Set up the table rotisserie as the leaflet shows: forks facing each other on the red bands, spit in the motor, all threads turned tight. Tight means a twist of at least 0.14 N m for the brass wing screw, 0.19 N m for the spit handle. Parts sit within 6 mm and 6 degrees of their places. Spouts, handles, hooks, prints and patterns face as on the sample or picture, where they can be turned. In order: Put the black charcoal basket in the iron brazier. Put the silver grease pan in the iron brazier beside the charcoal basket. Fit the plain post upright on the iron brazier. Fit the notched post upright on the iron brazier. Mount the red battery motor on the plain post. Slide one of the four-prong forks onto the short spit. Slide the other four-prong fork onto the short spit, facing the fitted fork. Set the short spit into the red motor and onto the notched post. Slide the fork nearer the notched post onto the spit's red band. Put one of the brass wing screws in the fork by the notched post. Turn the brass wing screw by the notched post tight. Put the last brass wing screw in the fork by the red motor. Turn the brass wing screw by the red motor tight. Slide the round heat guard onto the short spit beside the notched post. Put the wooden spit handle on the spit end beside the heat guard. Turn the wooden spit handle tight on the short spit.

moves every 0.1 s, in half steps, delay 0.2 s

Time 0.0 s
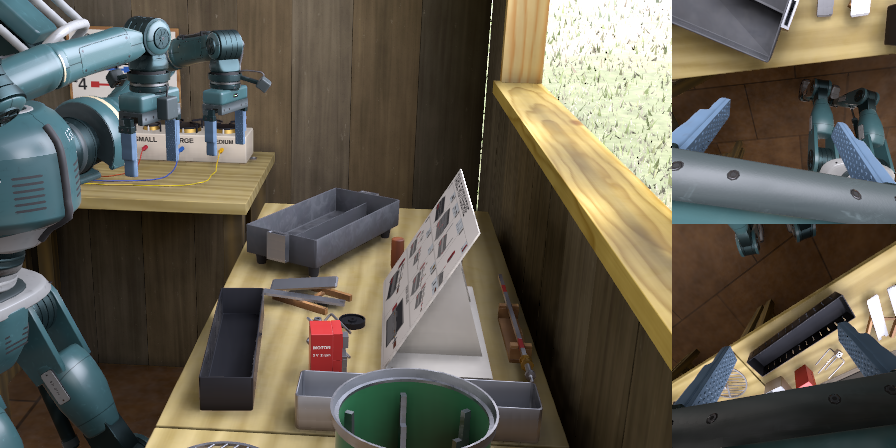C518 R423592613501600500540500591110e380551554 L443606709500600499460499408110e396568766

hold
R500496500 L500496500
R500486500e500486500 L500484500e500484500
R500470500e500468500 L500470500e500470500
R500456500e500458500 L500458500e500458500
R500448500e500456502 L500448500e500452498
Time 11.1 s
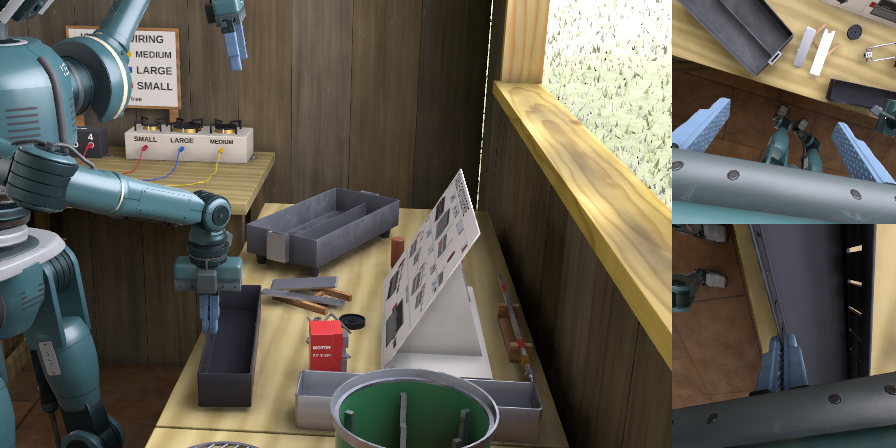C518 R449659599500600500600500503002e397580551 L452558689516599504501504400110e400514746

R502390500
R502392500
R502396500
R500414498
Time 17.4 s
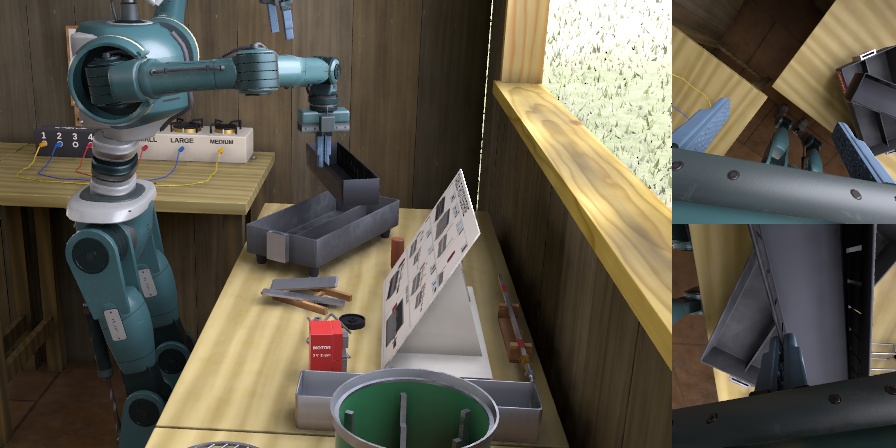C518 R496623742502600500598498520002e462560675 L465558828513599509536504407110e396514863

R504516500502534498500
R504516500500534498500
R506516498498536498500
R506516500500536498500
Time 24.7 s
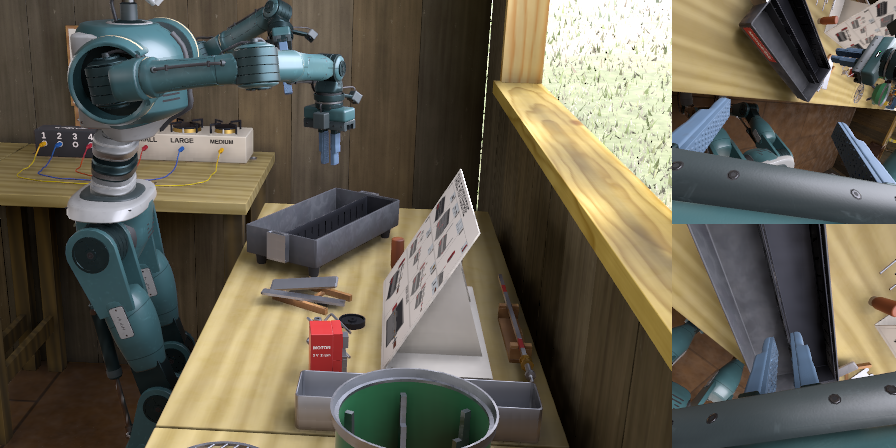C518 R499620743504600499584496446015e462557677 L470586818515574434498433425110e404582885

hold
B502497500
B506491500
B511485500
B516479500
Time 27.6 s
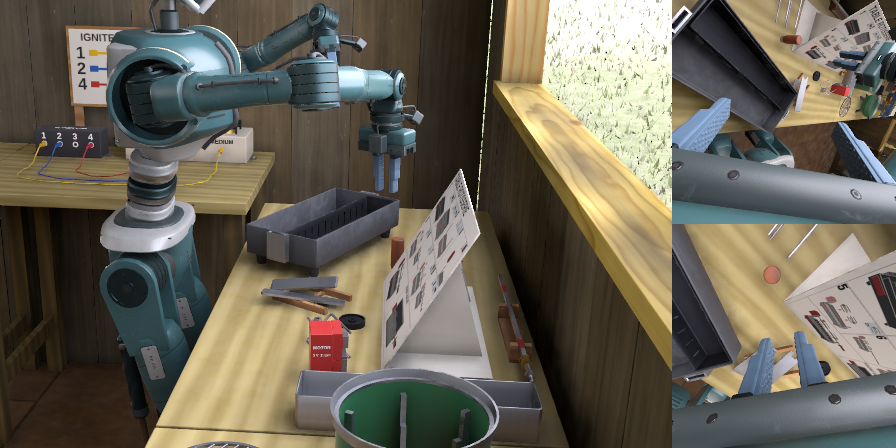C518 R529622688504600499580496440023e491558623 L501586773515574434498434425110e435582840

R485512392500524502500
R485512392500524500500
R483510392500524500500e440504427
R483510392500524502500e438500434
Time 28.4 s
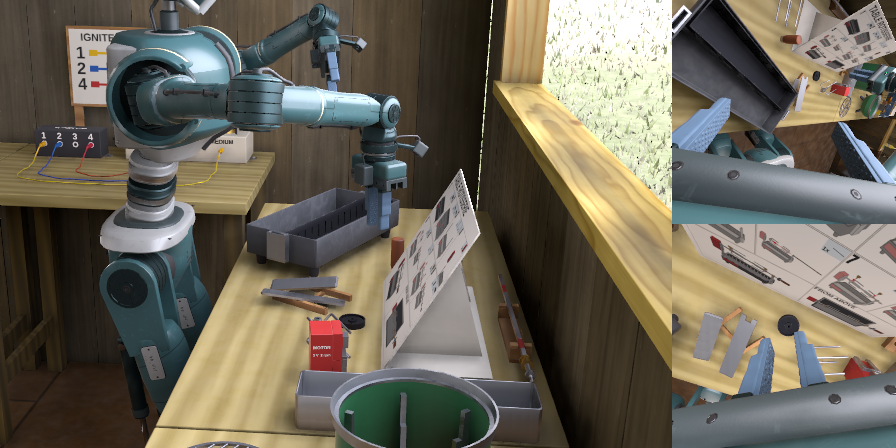C518 R522626642503600500554498416023e468560590 L501586773515574434498434425110e435582840

R483510392498524502500
R483510394500524502500
R483510392500524500500e441504473
R483512392500524500500
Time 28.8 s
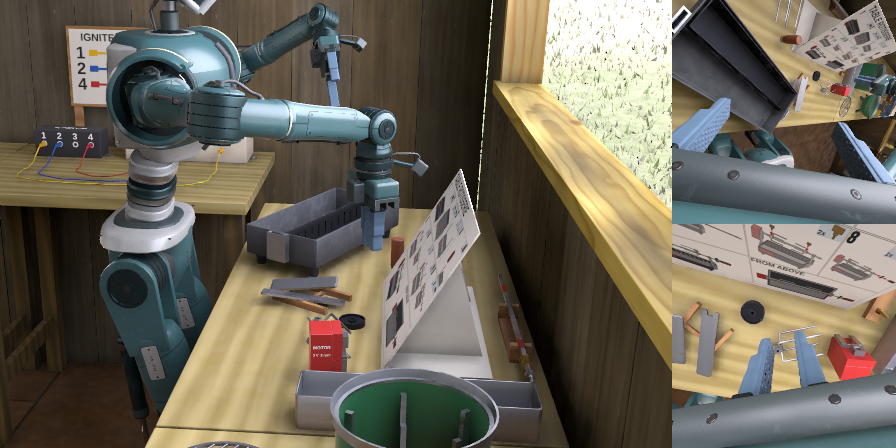C518 R518628619502600499538498407023e454563581 L501586773515574434498434425110e435582840

R483510394500524500500
R483512394500524502500
R483510392498524502500
R483510392498524502500
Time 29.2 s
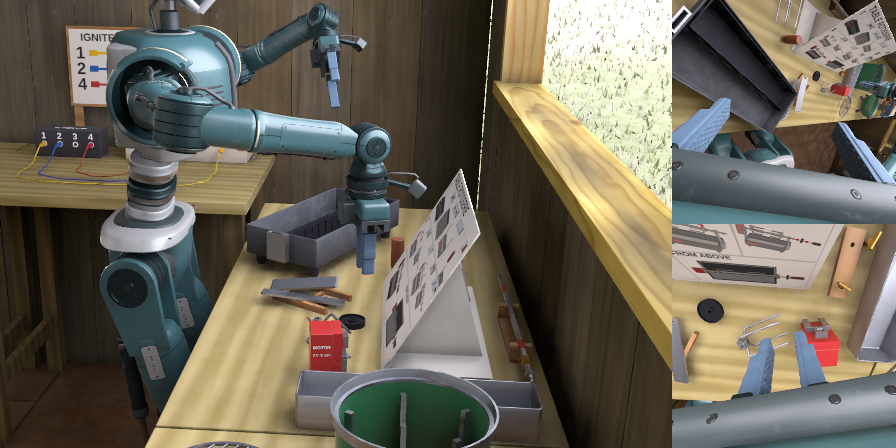C518 R515631596502600500521500402023e443565576 L501586773515574434498434425110e435582840

R483510394500524500500
R482510398500524500500
R486508416498520500500
R491506440498514500500
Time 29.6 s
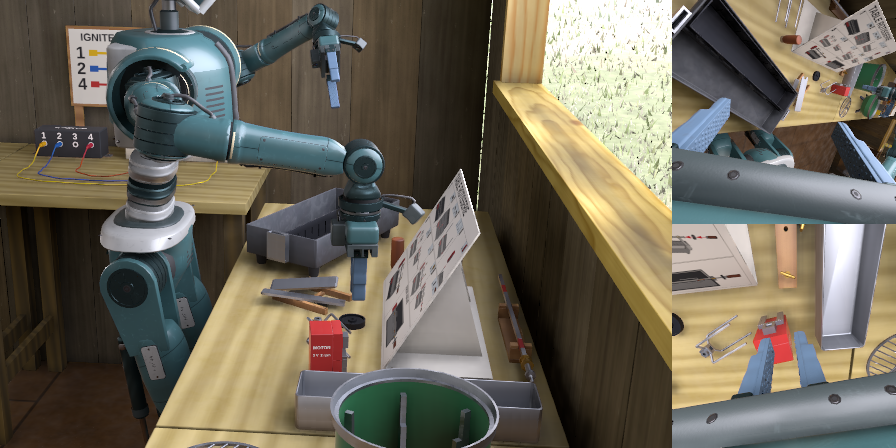C518 R512633576501600500505500400023e436567574 L501586773515574434498434425110e435582840

R497504468
R498500490500502500500
hold
hold
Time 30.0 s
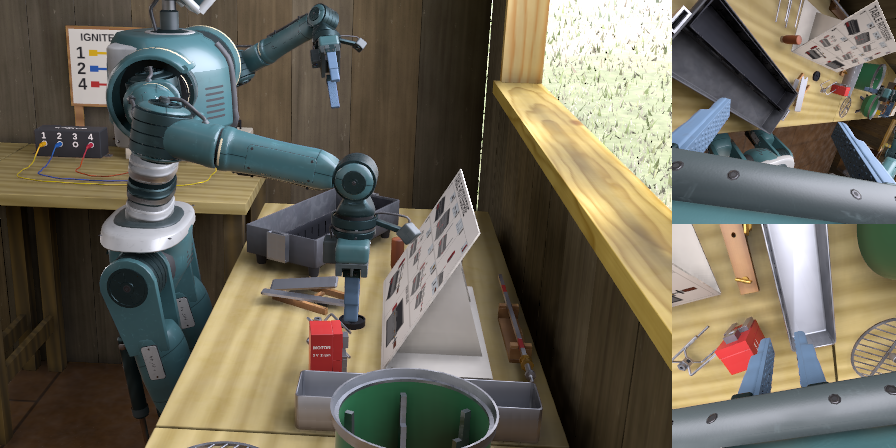C518 R509635560501600500492500400023e436568574 L501586773515574434498434425110e435582840

hold
hold
R516512498
R532524499
R550536499e560500519
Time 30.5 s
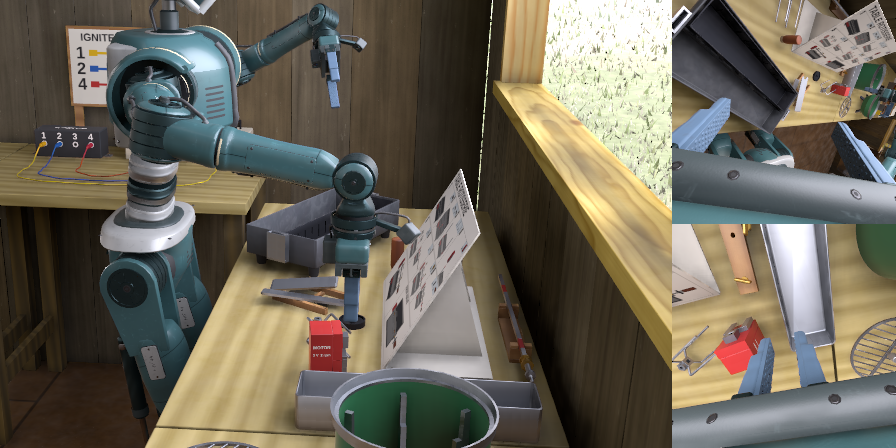C518 R509634560501600500492500400023e435568574 L501586773515574434498434425110e435582840

R560544497e575504526
R566550496
R566552496
R560550495
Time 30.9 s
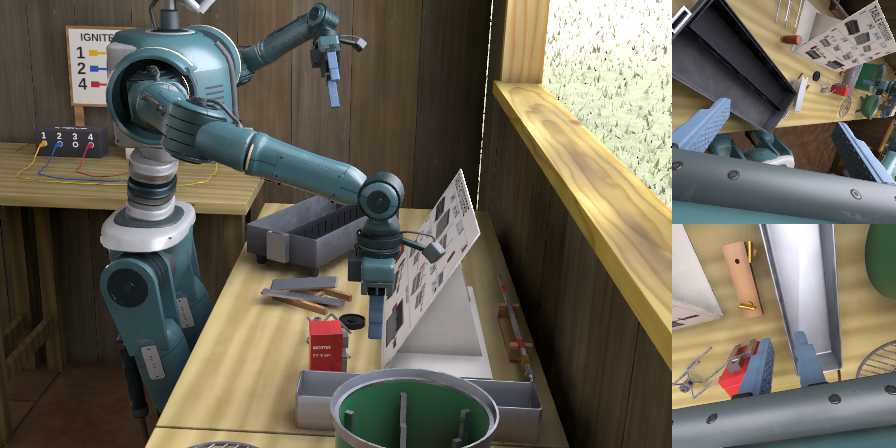C518 R520642559500600500492500400023e447569577 L501586773515574434498434425110e435582840

R550550497
R530548499
R510548500
R500546498
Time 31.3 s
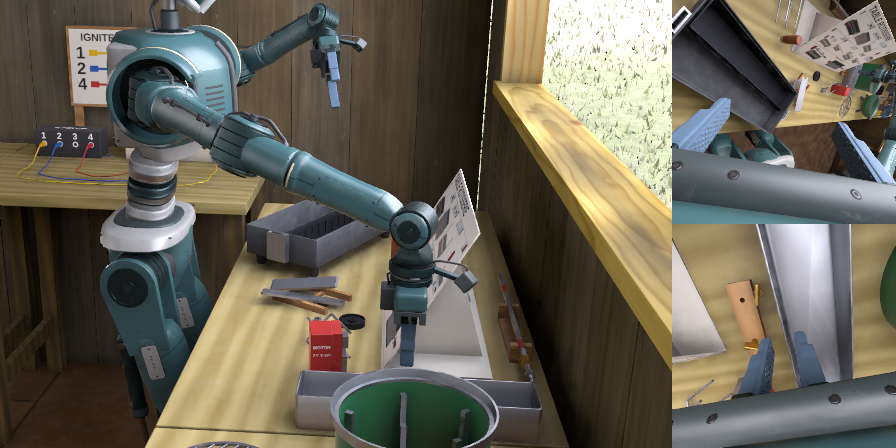C518 R532653559501600500492500400023e465576587 L501586773515574434498434425110e435582840

R498544498
R500528500
hold
hold
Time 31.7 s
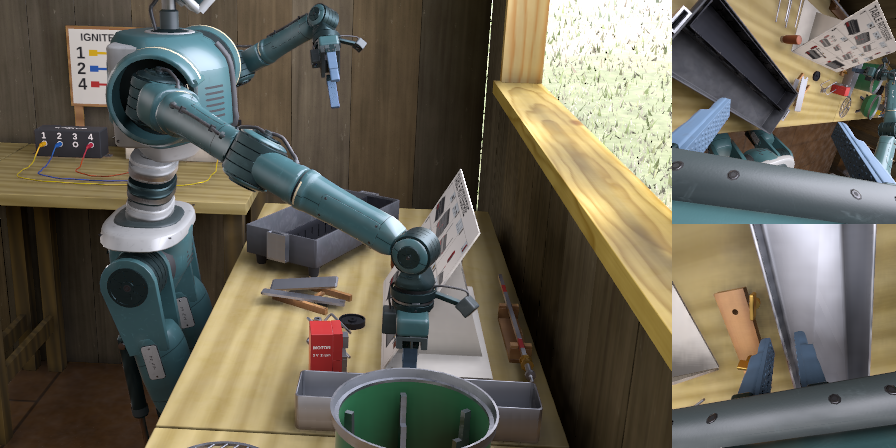C518 R532662559501600500492500400023e469583592 L501586773515574434498434425110e435582840

hold
hold
R500500500500500500476
hold
hold
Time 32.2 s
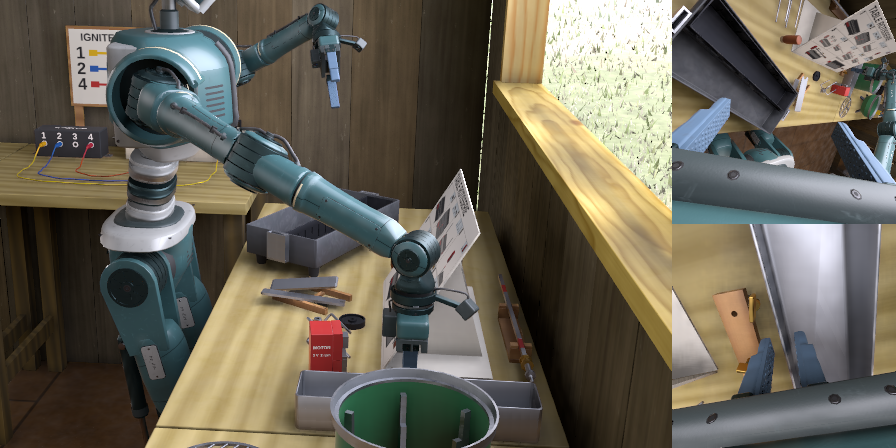C518 R533663559501600499492500400022e469584593 L501586773515574434498434425110e435582840

hold
hold
hold
R500484498
R496464498
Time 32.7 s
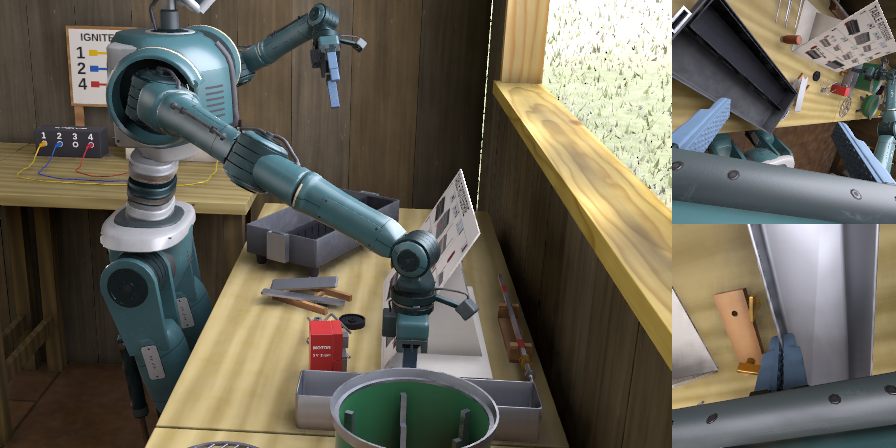C518 R533663559501600500492500400002e469584593 L501586773515574434498434425110e435582840

R478440499
R454428503
R434426502
R422432504
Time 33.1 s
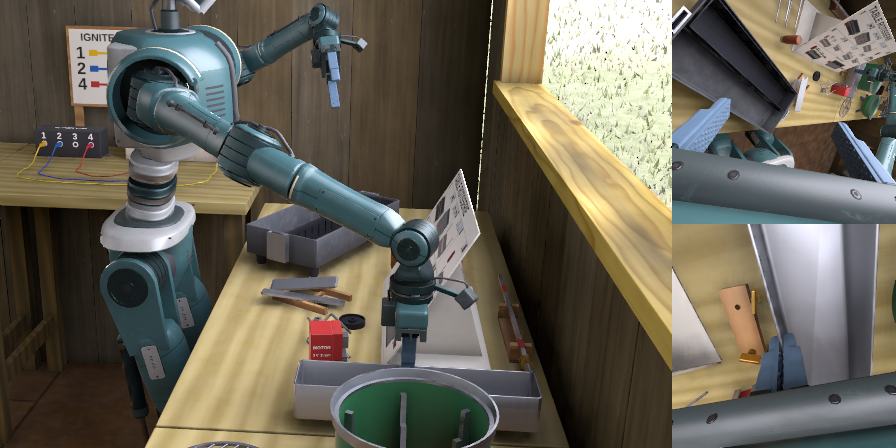C518 R531656559501600500492500400002e465578588 L501586773515574434498434425110e435582840

R418434504
R418434504
R418434504
R418434504
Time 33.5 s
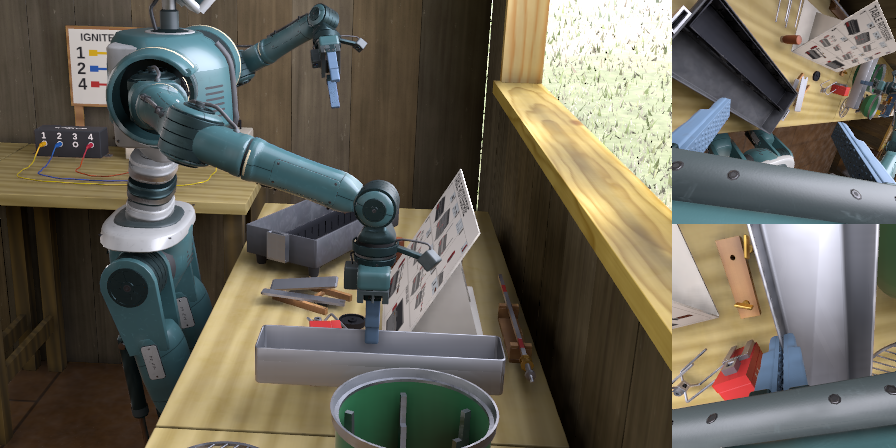C518 R515642559501600500492500400002e443569576 L501586773515574434498434425110e435582840

R416434504
R420436504
R434446504500500500500
R454460503
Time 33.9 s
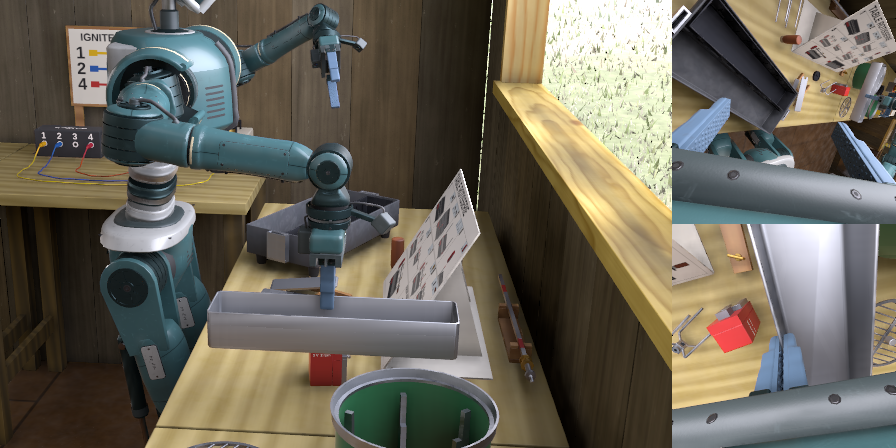C518 R497629560501600500492500400002e423569572 L501586773515574434498434425110e435582840

R476478499
hold
hold
hold
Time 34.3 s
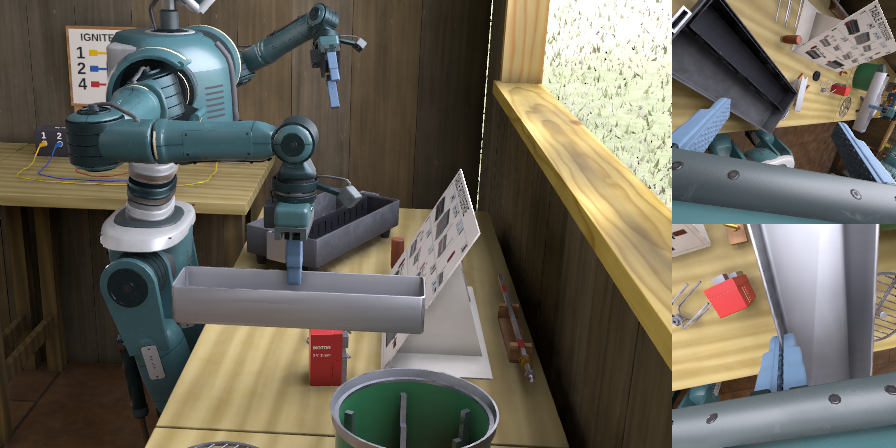C518 R487622561501600500492500400002e412571572 L501586773515574434498434425110e435582840

hold
B499503500
B498508500
B496513500
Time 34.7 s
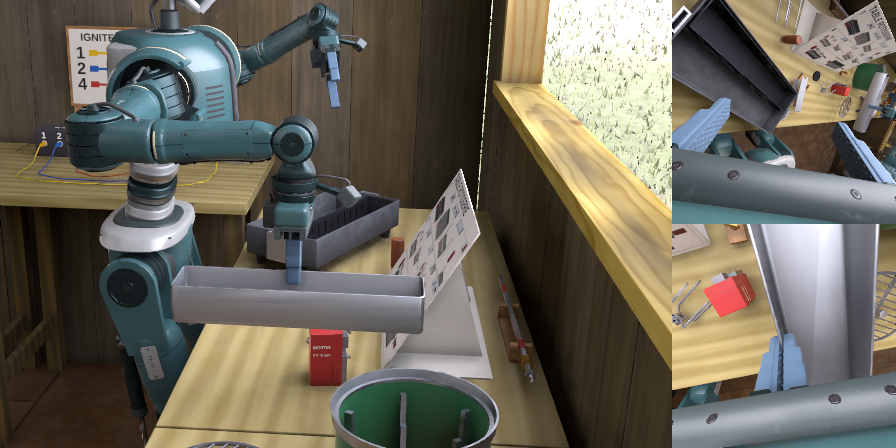C518 R487621561501600501492501400002e412571572 L501586773515574434498434425110e435582840

B495518500
B493523500
B492528500
B491531500
